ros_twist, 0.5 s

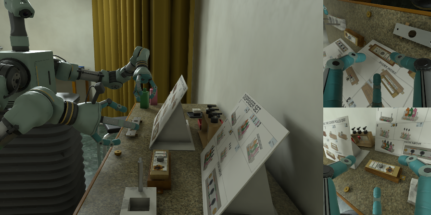R 457 -378 196, 82 44 -37, 10 -74 -66, 96, tips 0 -56 146, 48 28 146, -48 28 146. L 520 63 191, 4 -64 -76, -60 60 -53, 55, tips 0 38 146, 30 -17 146, -30 -17 146. Base. Camera 505 -1058 430, 9 96 -25, 100 -9 1

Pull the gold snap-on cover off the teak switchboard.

right_twist: {linear: {x: 0.069, y: 0.055, z: -0.031}, angular: {x: 0.34, y: 0.45, z: -0.24}}
right_gripper: {position: 0.096}
right_thumb: {thumb_x: 0.000, thumb_y: 0.000, thumb_z: 0.000}
right_index: {index_x: 0.000, index_y: 0.000, index_z: 0.000}
right_middle: {middle_x: 0.000, middle_y: 0.000, middle_z: 0.000}
left_twist: {linear: {x: -0.004, y: -0.001, z: 0.008}, angular: {x: 0.42, y: -0.52, z: -0.27}}
left_gripper: {position: 0.068}
left_thumb: {thumb_x: 0.000, thumb_y: 0.000, thumb_z: 0.000}
left_index: {index_x: 0.000, index_y: 0.000, index_z: 0.000}
left_middle: {middle_x: 0.000, middle_y: 0.000, middle_z: 0.000}
cmd_vel: {linear: {x: 0.000, y: 0.000}, angular: {z: 0.000}}
